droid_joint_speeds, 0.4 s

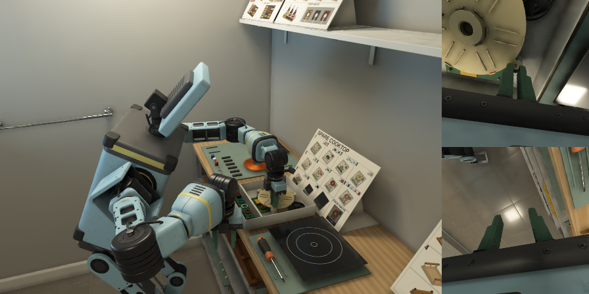R joints 149 73 -112 135 -76 90 -32, 351 -306 152, 0 1 -100, 100 4 0, 44. L joints 116 14 -93 79 91 -87 83, 546 35 64, -1 0 -100, 31 -95 0, 8. Torso joints 411. Base. Camera 395 -1115 855, -5 91 -42, 100 3 -4

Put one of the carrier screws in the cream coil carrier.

[0.00, 0.00, 0.00, 0.00, 0.00, 0.00, 0.00, 0.60, -0.04, 0.00, -0.02, -0.01, -0.03, 0.03, 0.00, 1.00, 0.000, 0.000, 0.000, 0.000]
